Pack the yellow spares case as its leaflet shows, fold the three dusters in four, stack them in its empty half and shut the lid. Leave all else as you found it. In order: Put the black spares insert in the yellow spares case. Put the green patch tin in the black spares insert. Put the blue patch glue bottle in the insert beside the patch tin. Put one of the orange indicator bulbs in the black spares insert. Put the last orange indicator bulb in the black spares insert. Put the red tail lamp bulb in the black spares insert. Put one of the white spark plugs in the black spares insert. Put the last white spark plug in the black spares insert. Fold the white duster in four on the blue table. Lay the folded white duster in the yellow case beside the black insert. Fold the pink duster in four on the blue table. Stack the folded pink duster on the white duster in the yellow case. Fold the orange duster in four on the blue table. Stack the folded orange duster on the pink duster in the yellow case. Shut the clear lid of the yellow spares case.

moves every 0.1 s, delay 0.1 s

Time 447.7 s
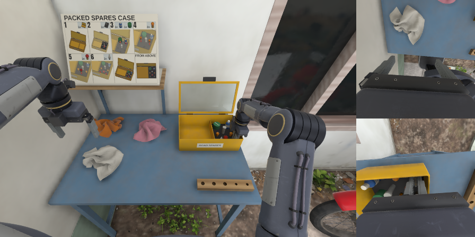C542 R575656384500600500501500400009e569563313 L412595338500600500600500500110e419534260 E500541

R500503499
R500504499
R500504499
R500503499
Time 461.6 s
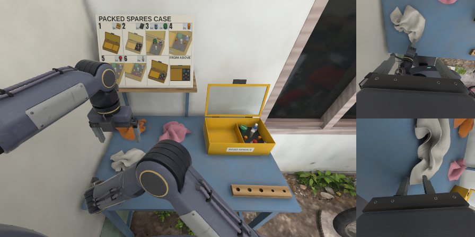C542 R447666333520577561523436573037e491566290 L449595332500600500600500499110e422533259 E500541

hold
R501500501501500500463
hold
R501500500
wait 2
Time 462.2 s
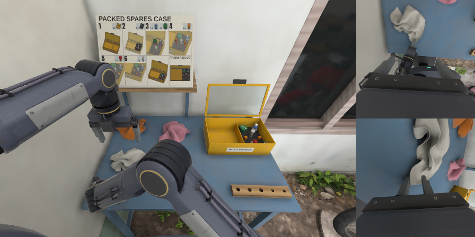C542 R447666333520576561523435573017e491566290 L449595332500600500600500499110e422533259 E500541

hold
hold
hold
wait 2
R504495498499499501500 L501499499500502500500
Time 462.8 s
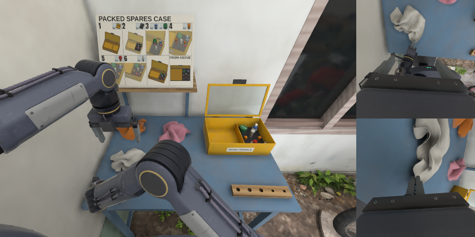C542 R447666333520576562523435573002e491566290 L449595332500600500600500499110e422533259 E500541

R507491497498498501500 L501499499500505500493
R511487496496498501500 L502499499500508500500
R514485496495498501500 L502500499500511500489
R515483495494497502500 L502500499500512500500
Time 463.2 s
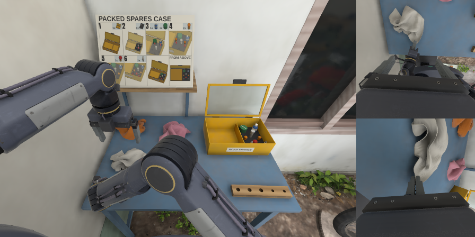C542 R450662332517579559522439576002e498560291 L449595332500600500600500490102e422533259 E500541

R515482495494497502500 L501499498500512500496
R515482495494497501500 L501499498501511500500
R515483495494497501500 L501499499501511500495
R515483495494498501500 L502499499500511501500
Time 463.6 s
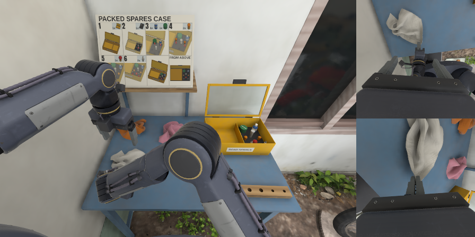C542 R456654330512585552520447582002e509552292 L449595332500600500596500472090e422533259 E500541

R516482495494497501500 L502499499500512500497
R521479498494496501500 L502500500501513497500
R527477501493496501500 L503501501502514494497
R529476502492495501500 L504502502502514493500
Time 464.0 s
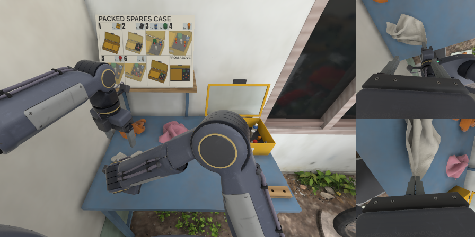C542 R464646329508589545516455588002e524545293 L450595332503600501589497454084e421533258 E500541

R530476502492495501500 L504502502502514492497
R530476502492495500500 L503501502503514492500
R529476502492495500500 L503501502503513493497
R530475502492495500500e541495496 L503501502502514492500
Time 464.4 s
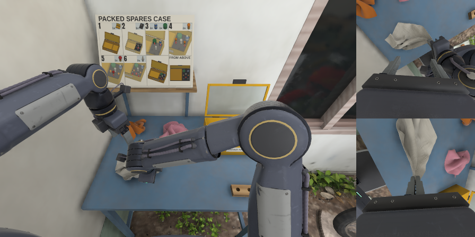C542 R477635330504594534509466594002e543540291 L451596334515599502576490436078e420534257 E500541

R530476502492495500500 L504501502502514492497
R529476502492495501500 L503501501502514493500
R528475502493495501500 L503502501503513493500
R524472502494497500500 L505503501504512492500
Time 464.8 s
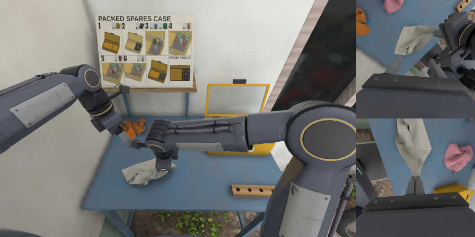C542 R490624331500597523502477597002e558538287 L452597335527596500559484421075e420534258 E500541

R519469502495499499500 L507504501505510492496
R516469503496500499500 L507504501506509492500
R515469503497501500500 L508504501506509491500
R515468503497500500500 L508505501506509491500
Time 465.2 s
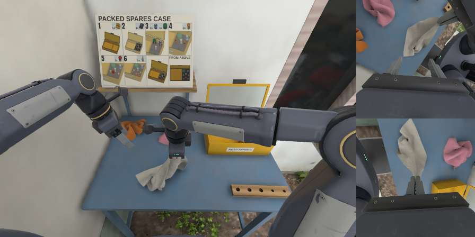C542 R498611333500599516500484599002e564537282 L455599336539592503543484411071e419534258 E500541

R516468503496500500500 L508505500506509492496
R516468503496500500500 L508504500506509492500
R515469502497500499500 L508504501505509491500
R516468502497500499500 L507504501505509491500
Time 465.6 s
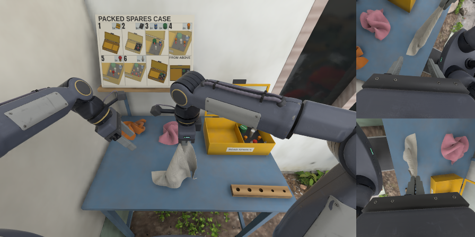C542 R505597334499599510500490599002e566536279 L458601337552586504528487405067e419534259 E500541

R516468503496501500500 L507504500506509492496
R516468503496501500500 L508504500506510492500
R516469503496500500500 L508504500506510492500
R516468503496500499500 L507504500506509491500
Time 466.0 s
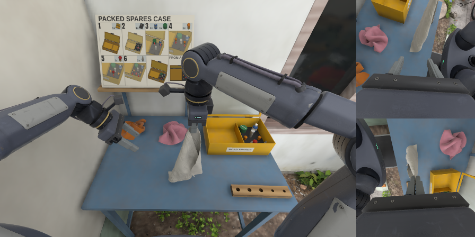C542 R511583336499600505501495600002e567536278 L461603337563578502512493401063e419535262 E500541

R515469502497500499500 L507504500506508491497
R511476501498500500500 L505503500504507494500
R508484500498500500500 L504501499503505496500
R504493500 L502500499
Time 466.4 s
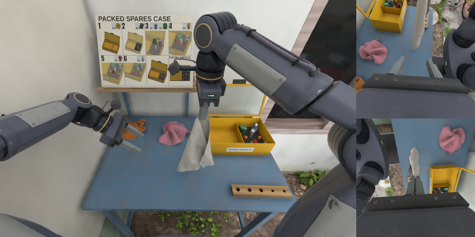C542 R517571337499600501501499600002e566537280 L464605338571571500500499400060e419535265 E500541

hold
hold
hold
hold
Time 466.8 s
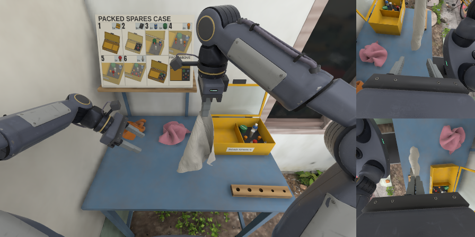C542 R518570337500600500500500600002e566537281 L464605338572570500499500400060e419535265 E500541

hold
L500500498
hold
L500499499
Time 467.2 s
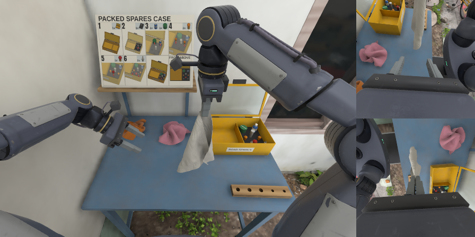C542 R518570337500600500500500600002e566537281 L464605337572570500499500400060e418535265 E500541

hold
hold
hold
hold
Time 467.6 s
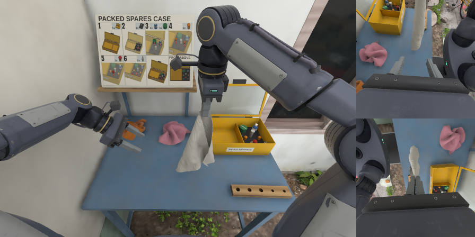C542 R518570337500600500500500600002e566537281 L464605337572570500500500400060e418535265 E500541

hold
hold
hold
hold
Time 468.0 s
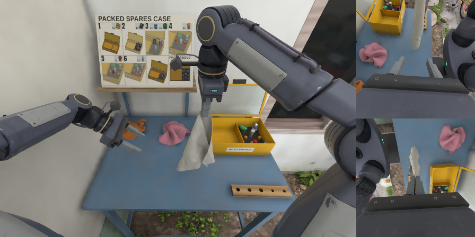C542 R518570337500600500500500600002e566537281 L464605337572570500500500400060e418535265 E500541

hold
hold
hold
hold
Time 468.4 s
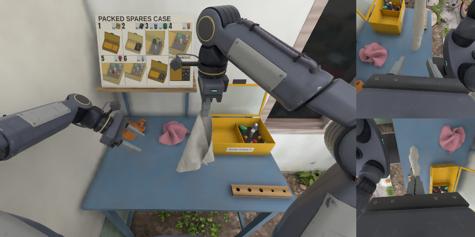C542 R518570337500600500500500600002e566537281 L464605337572570500500500400060e418535265 E500541

hold
hold
hold
hold
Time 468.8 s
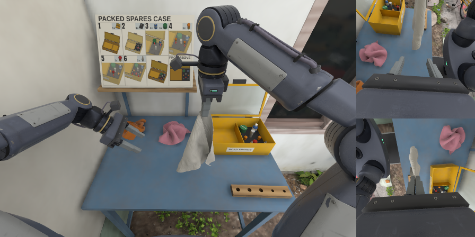C542 R518570337500600500500500600002e566537281 L464605337572570500500500400060e418535265 E500541

hold
hold
hold
hold
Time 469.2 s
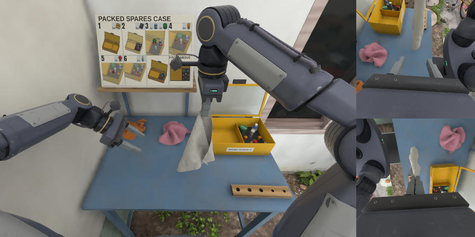C542 R518570337500600500500500600002e566537281 L464605337572570500500500400060e418535265 E500541

hold
hold
hold
hold
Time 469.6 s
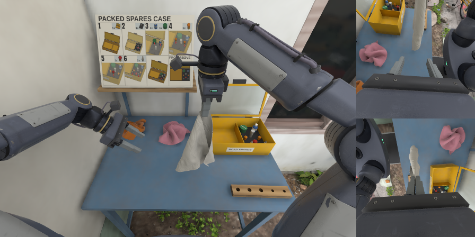C542 R518570337500600500500500600002e566537281 L464605337572570500500500400060e418535265 E500541

hold
hold
hold
hold
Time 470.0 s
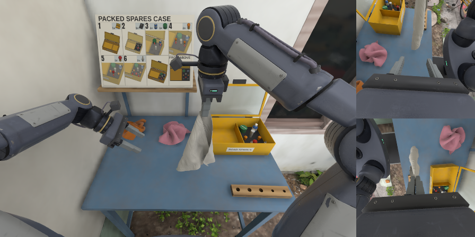C542 R518570337500600500500500600002e566537281 L464605337572570500500500400060e418535265 E500541

hold
hold
R501499498500503500500 L501500499
R501499499500507500500 L502501499500500499500
R500499499500510500500 L503501499
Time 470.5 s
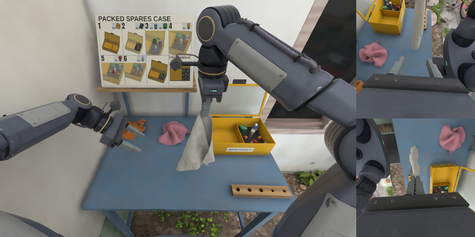C542 R518570337500600500504500600002e566537280 L464605337572570500500500400060e418535265 E500541

R500499499500513500500 L503502499500500499500
R500499498500514500500 L504502499
R500499498500515500500 L504502499500500499500
R501499499500515500500 L504501499500500498500
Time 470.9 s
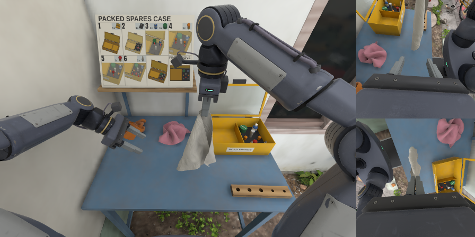C542 R518570337500600500523500597002e565537280 L465606337573568500499500400060e419535266 E500541

R501499499500514500500 L504501500
R500500499500514500500 L504502499500500499500
R500500499500515500500 L504502499500500499497
R500499498500515501500 L503502499500500499500
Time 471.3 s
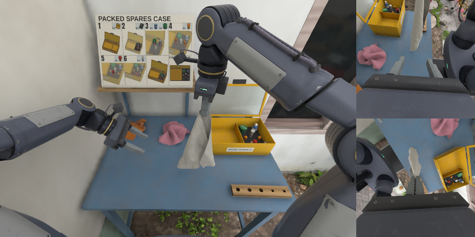C542 R518570337500600500544500590002e564536279 L467607338574567499499500400060e419536267 E500541

R500499498501514501500 L504502499500500499500
R501499499500514500500 L504501499501500499500
R501499499500515500500 L504501499501500499500
R501499499500515500500 L503502499500500498500
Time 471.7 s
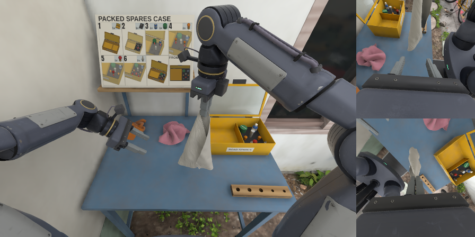C542 R518570337500600500563501577002e564536279 L469608338575566500500500400057e419536267 E500541

R501499498500514500500 L504502499
R500499499500514500500 L504502499500500499500
R500499499500515500500 L504502499500501499500
R500500499500515500500 L504502499500500499500
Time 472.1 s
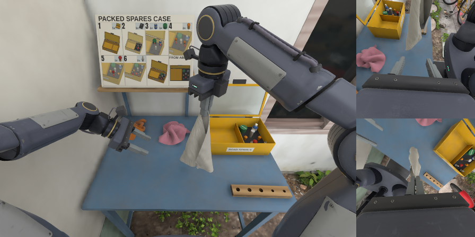C542 R518570337500600500579500562002e563536278 L470610338577564499499500400057e419536269 E500541

R501500498500514500500 L504501500500500499500
R501499498500514500500 L504501499500500499500
R500499499501514500500 L504502499500500498497
R500499499500515500500 L504502499
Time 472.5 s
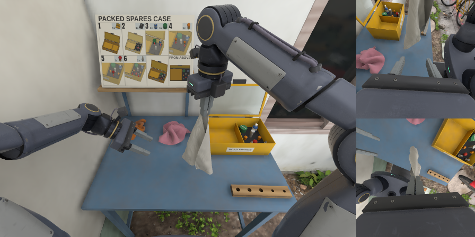C542 R518570337500600500591500543002e563535277 L472611338578563499499500400057e419536270 E500541

R501499499500514500500 L505502499500500498500
R501499499500514500500 L506502499
R501500498500514500500 L506502500501500498500
R500500498500514500500 L506502500501500498500
